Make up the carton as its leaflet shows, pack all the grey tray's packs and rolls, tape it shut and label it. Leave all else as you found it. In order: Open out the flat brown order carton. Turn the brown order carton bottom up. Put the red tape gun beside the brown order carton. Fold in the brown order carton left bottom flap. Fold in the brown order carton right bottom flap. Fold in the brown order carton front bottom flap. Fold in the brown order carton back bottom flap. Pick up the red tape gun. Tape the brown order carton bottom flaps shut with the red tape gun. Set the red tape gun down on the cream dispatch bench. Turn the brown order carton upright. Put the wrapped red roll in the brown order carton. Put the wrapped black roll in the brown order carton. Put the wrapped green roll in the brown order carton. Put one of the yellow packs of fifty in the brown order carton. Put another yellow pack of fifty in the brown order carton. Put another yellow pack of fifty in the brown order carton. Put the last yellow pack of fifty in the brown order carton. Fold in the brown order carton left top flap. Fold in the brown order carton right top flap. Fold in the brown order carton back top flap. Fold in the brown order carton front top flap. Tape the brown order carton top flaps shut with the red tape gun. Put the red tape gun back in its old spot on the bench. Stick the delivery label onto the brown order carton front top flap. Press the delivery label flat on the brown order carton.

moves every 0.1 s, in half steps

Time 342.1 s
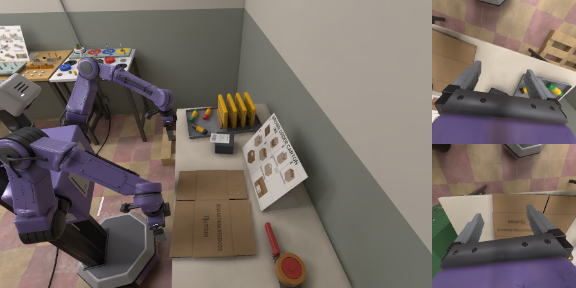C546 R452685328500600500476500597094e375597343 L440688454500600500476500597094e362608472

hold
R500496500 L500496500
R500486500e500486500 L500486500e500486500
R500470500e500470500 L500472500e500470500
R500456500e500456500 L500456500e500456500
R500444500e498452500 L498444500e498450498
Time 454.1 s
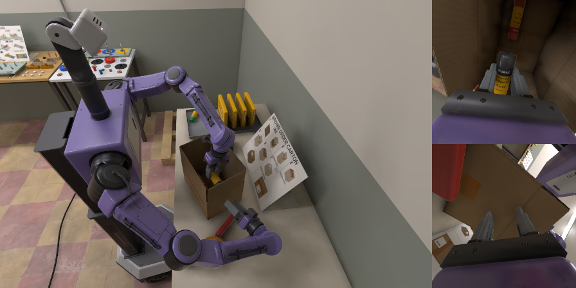C546 R516702361440512579439429464049e476658299 L497689384482598490585521549033e459611456

L498620499
L498620499e512568485
L494614498e507564487
L489610495e507566483
L484604492e503558480
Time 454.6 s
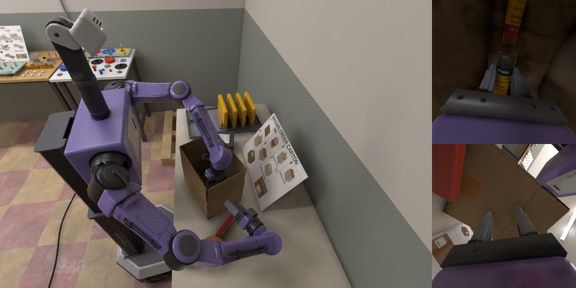C546 R516702361440512579439429464049e476658299 L496714384482598490585521549033e462626453

L482596491e500554477
L486576492e498548483
L493554496
L498532499
L499516502501498498511
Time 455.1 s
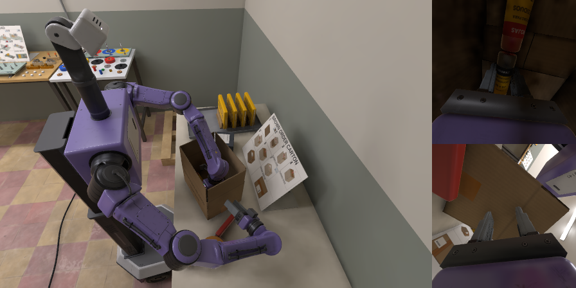C546 R516702361440512579439429464049e476658299 L493731382482598490585521549033e461636449

hold
L500500500500500500500
hold
hold
L500500500
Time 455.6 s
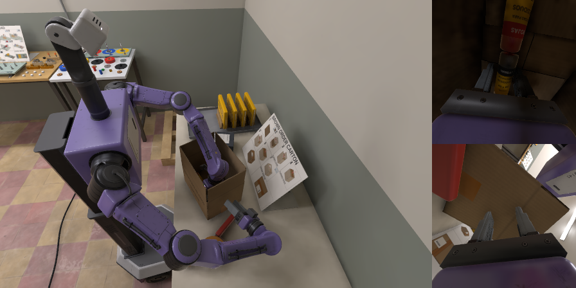C546 R516702361440512579439429464049e476658299 L493731382482598490585521549044e461637449

hold
hold
hold
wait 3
L498472501
L497440503
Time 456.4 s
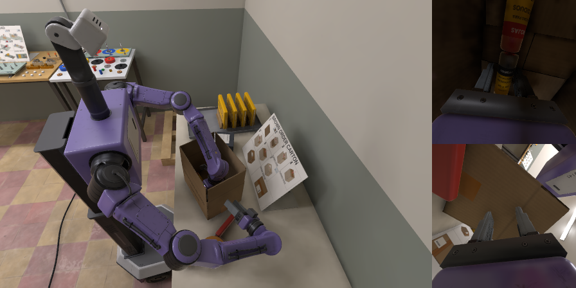C546 R516702361440512579439429464049e476658299 L493730382482598490585521549044e461636449

L508406508
L516388510e499434527
L518376511e497436528
L513372507
L507370504
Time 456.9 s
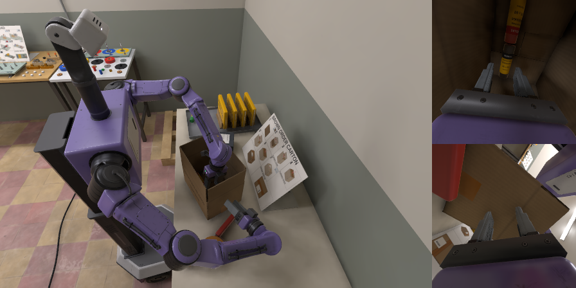C546 R516702361440512579439429464049e476658299 L496705384483598489585520549044e461620455

L501368502
L500368500e483434510
L498368499e481440508
L500370500e481444503
L498374508499500502503e480444507
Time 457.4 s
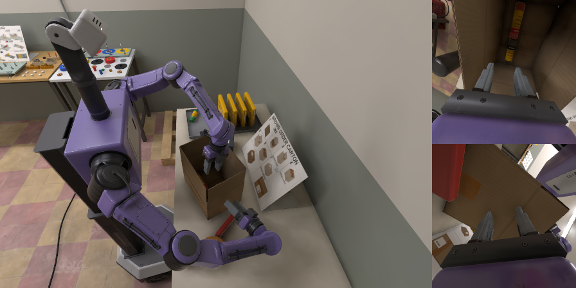C546 R516702361440512579439429464049e476658299 L496678385483598490585520549044e457605457

L489404549e476450545
L477436595500500500500e470458589
L470468631500502500500e463470618
L468484645501506498500e457482625
L468498647502512499500e452494622
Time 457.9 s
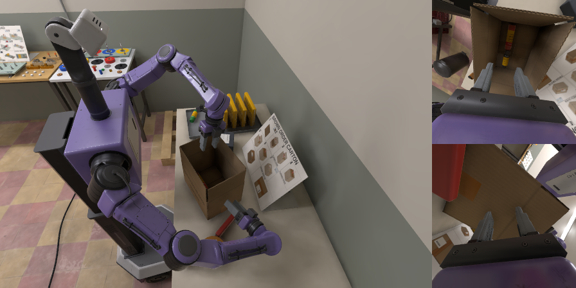C546 R516702361440512579439429464049e476658299 L491660405483598489585520548047e450595477

L467504642503518497500e445504616
L467516640503520497500e440514610
L469526641503522497500e437526605
L469540641503522497500e434536601
L470552637501520496500e430544593
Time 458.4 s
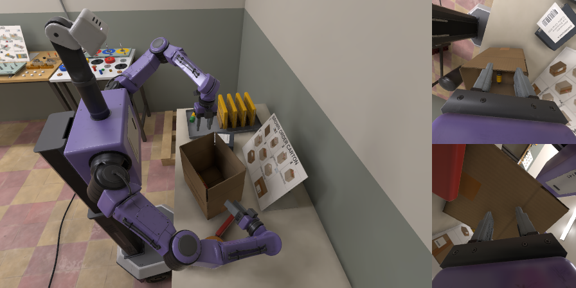C546 R516702361440512579439429464049e476658299 L484663437486599493592516535047e436599503

L469560634502520494500e426550584
L470560631503520495500e422554577
L470560631503522495500e418558569
L472562631503520495500e416560561
L471562633503520495500e412558551
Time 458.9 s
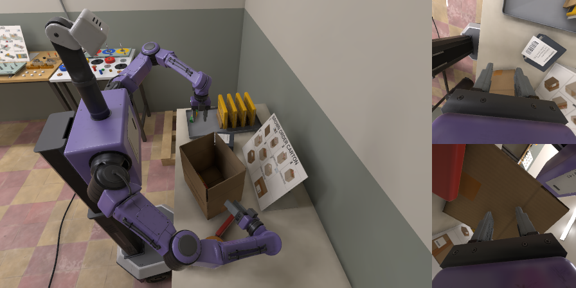C546 R516702361440512579439429464049e476658299 L478675464489599495597511521047e417612521

L469562634503520497500e410556543
L469562633503522497500e413554533
L469562633503522495500
L469562633503520495500
L469562633502520494500
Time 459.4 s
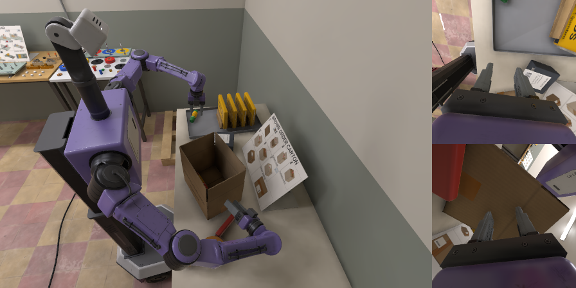C546 R516702361440512579439429464049e476658299 L471689498493600498600507503047e397624528

L469562633502520494500
L469562633503520495500
L469560633503520495500
L470560631503520495500
L470560631502520494500
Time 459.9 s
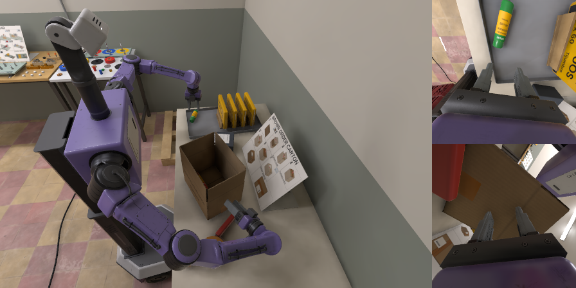C546 R516702361440512579439429464049e476658299 L466702525497600499599503489047e384630528

L471556625503520495500
L480540586503514497500
L489520541
hold
hold
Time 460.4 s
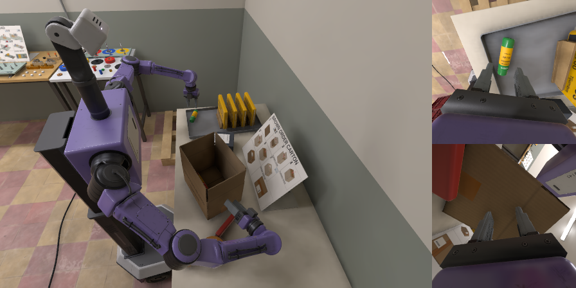C546 R516702361440512579439429464049e476658299 L461711544500600500598500478047e382631528

L500500500
hold
hold
hold
L505536497
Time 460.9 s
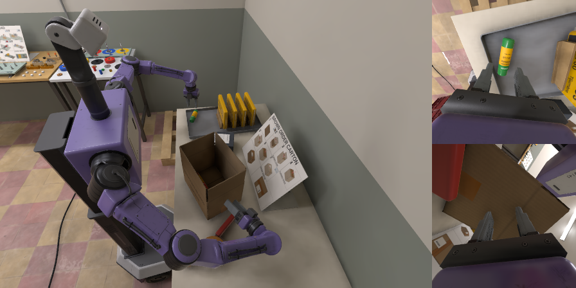C546 R516702361440512579439429464049e476658299 L461711544500600500598500478047e382631528

L507572496
L507594498
L504588501
L502568501
L500548500
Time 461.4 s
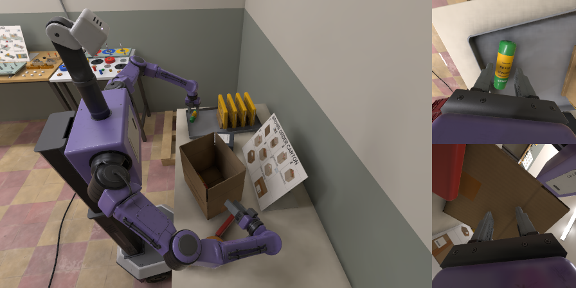C546 R516702361440512579439429464049e476658299 L462728544499600500598501479047e391632529

L498528499e509510498
L498516499
hold
hold
L500500500
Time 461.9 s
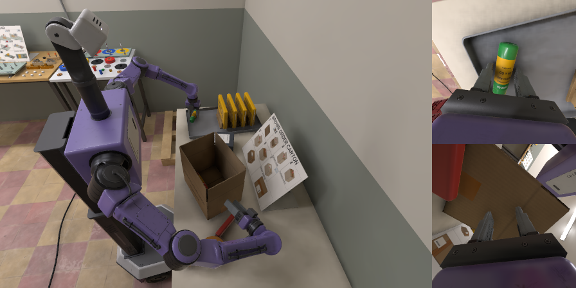C546 R516702361440512579439429464049e476658299 L462732544500600500598500479047e392633529

L500500500500500500483
hold
hold
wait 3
L498488499
L498474499498502499500
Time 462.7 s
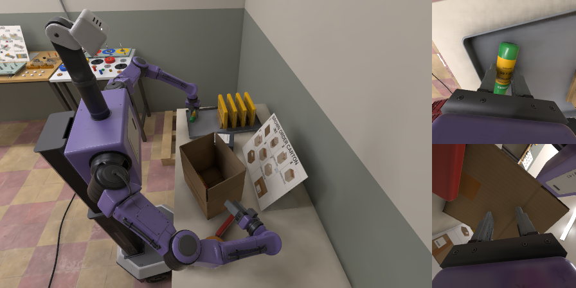C546 R516702361440512579439429464049e476658299 L462732544500600500598500478033e392633529

L498450499
L500432494
L511424457
L521424419500498500500
L527426391500494500500
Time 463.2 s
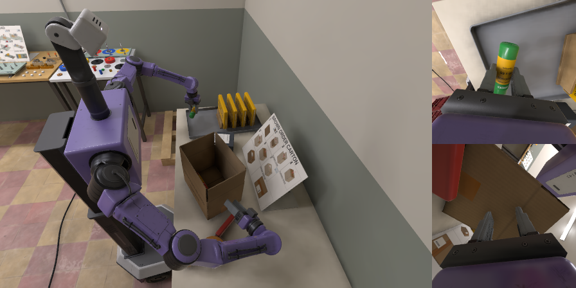C546 R516702361440512579439429464049e476658299 L464718537501600500598499478033e386631529

L529428383500490500500
L527428381500482500500
L527428381499474502500
L527426381499470502500
L529428381498470501500e550480499
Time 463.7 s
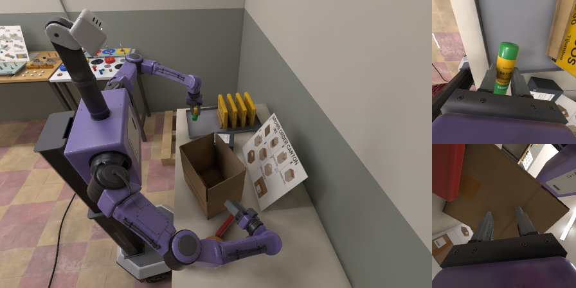C546 R516702361440512579439429464049e476658299 L469702513501600500600499491033e390627529

L529428381498470499500e557474494
L527428381498470499500
L527426381498468499500
L527426381498468501500
L527428381499470502500
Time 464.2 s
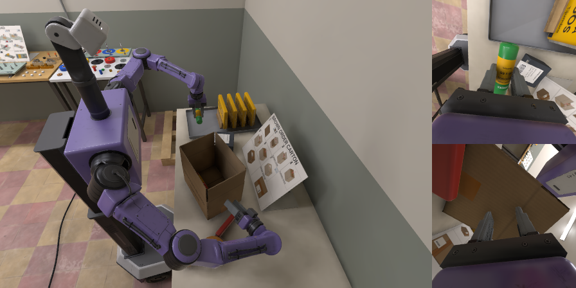C546 R516702361440512579439429464049e476658299 L476684484501600500598499518033e404619526

L529428383499470502500e582440462
L529428383498470499500e581440453
L529426381498470499500e576436446
L527428381498470499500e575432435
L528432379498472499500e571434426
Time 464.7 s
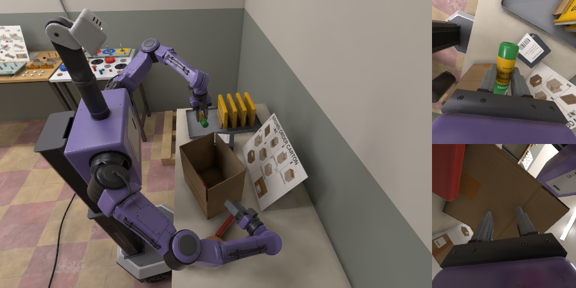C546 R516702361440512579439429464049e476658299 L483667457500600501591500541033e423603515

L531444376498480499500e571442417
L532456372498488499500e571452409
L533470368e571464403
L534482364e569476396
L532494364e566488391
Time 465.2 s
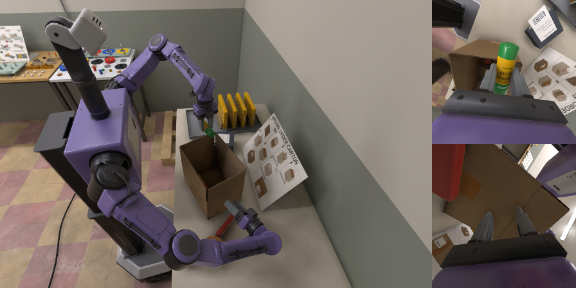C546 R516702361440512579439429464049e476658299 L490658427500600500587500550033e439593493

L532502364e561498388
L533516366e557510385
L531526376e549520391
L520524416
L510514461
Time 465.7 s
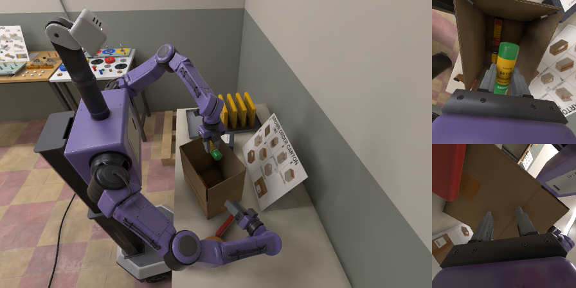C546 R516702361440512579439429464049e476658299 L496661398500600501587500550033e451594468

hold
L501500504
hold
hold
hold
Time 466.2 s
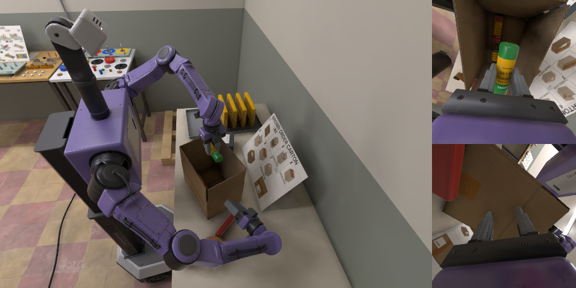C546 R516702361440512579439429464049e476658299 L497662398501600500587500550033e452595468

hold
L503544503
L505590505499498502500
L503622505e527554499
L501624502e527560499
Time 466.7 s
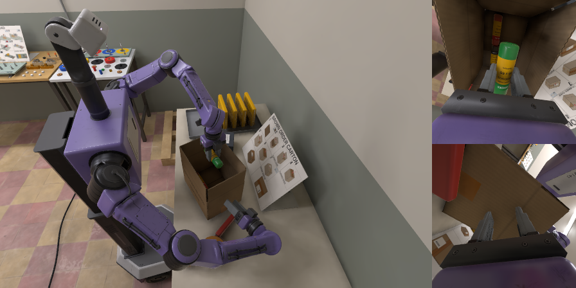C546 R516702361440512579439429464049e476658299 L498675398500600500586501550033e455600467

L500622500e524558496
L498620499501500498500e521558491
L498618501e520560487
L499618502e518564486
L501614502e516568488
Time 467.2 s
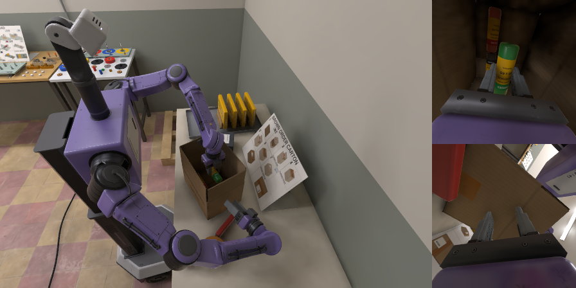C546 R516702361440512579439429464049e476658299 L498703398500600500586500551033e460615465

L504610501
L505606503
L505598503
L503578503
L502554501e501538490
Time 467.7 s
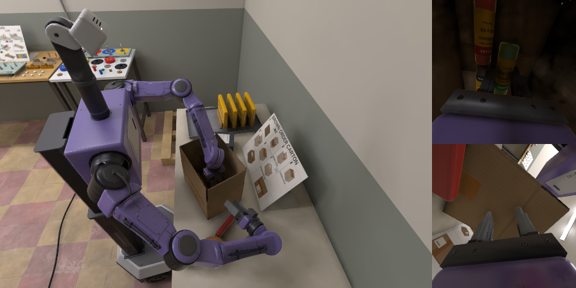C546 R516702361440512579439429464049e476658299 L498727399500600500586500550033e462629461

L502530501e501528496
L499516502500500500511
hold
hold
L500500500
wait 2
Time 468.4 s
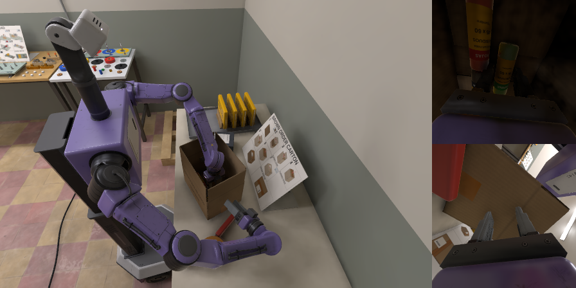C546 R516702361440512579439429464049e476658299 L499731399500600500586500550044e462632460

L501464498
L499424498
L497382497e495422519
L491362496e489416526
L493348496e483412526
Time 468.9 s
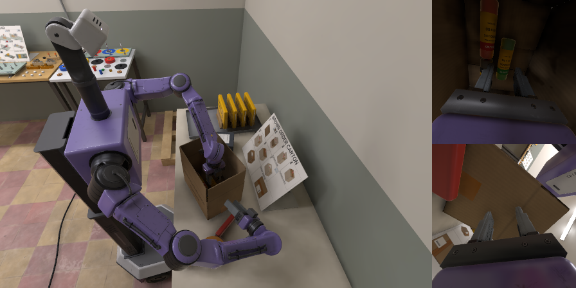C546 R516702361440512579439429464049e476658299 L498713398500600500586500551044e461620464

L497344497e480418520
L498342499e475418516
L498342499e472422513
L498342499e469426508
L498352499e470434503
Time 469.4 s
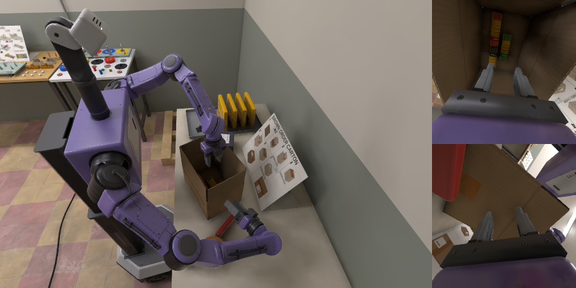C546 R516702361440512579439429464049e476658299 L498677398500600500586500550044e455602468

L500398500
L500452500
hold
hold
hold
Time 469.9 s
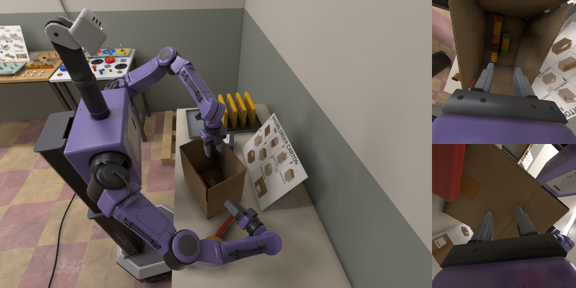C546 R516702361440512579439429464049e476658300 L498664398500600500586500550044e452596467

hold
B500500495
B500500487
B500500476
B500500467
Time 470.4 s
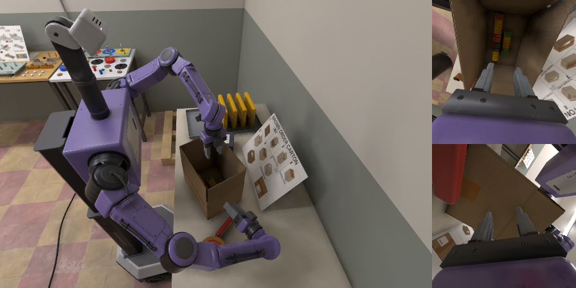C546 R515702357443512581438429467049e473658297 L498664394500600500588500547044e455596465

R499500496 L499500496 B500500458
B500500450
B500500442
B500500436
B500500430
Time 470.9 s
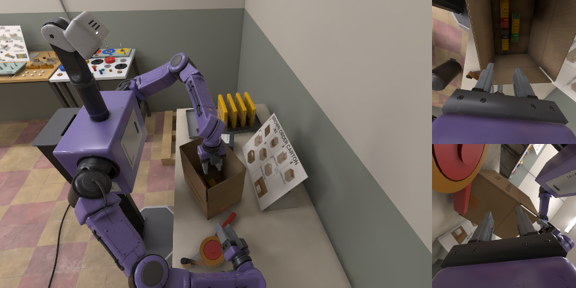C546 R506702333459512591433429479049e453658282 L496664372500600500596500529044e468596451

R498500498 L498500498500502500500 B500500425
B500500422
B500500420
B500500418
B500500418
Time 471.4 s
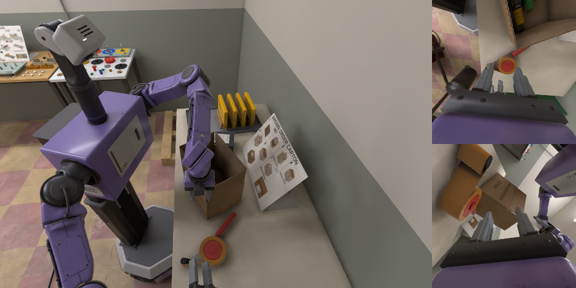C546 R483702301487512599430429499049e418658268 L486664342500600500600500500044e482596425

B500500419
B500500421
B500500424
B500500429
L501498502 B500500435
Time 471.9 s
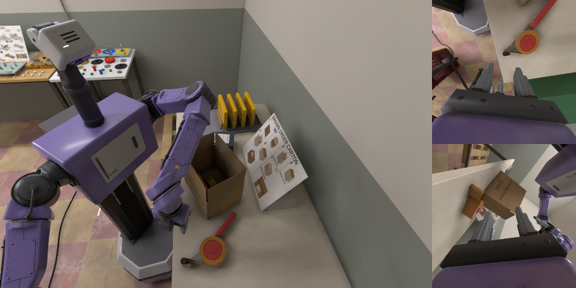C546 R453702277516512598432429520049e381658264 L467664316500600500596500471044e487596396

B500500442
B500500449
B500500457
R504498502 L501500502 B500500465
B500500475
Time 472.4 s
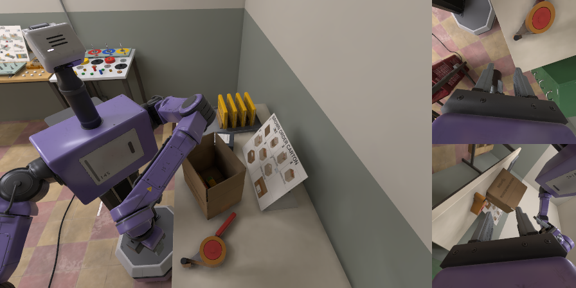C546 R431702267534512593437429532049e358658268 L452664303500600500589500454044e486596378

L503500503 B500500484
R503500503
B495500500
B488500503
B479500505
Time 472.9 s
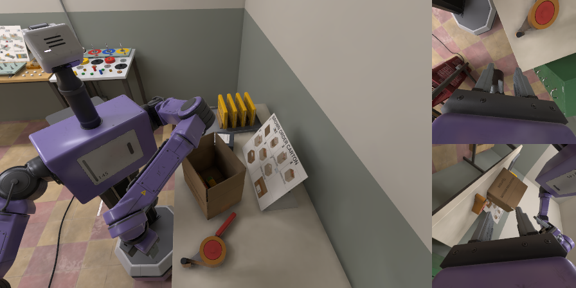C546 R427702268536512593438429533049e353658270 L449664302500600501588501452044e484596378

L494496506499498499500 B470500507
B461500508
B454500509
B447499511
B442499513
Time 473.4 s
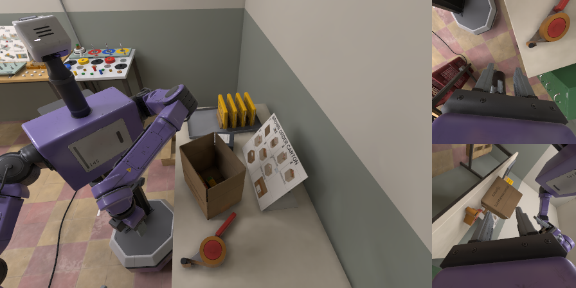C546 R415702284533512594437429531049e341658284 L436664319500600500589500455044e469596396

B437499512
B434499511
B431499513
B430499513
B429499513
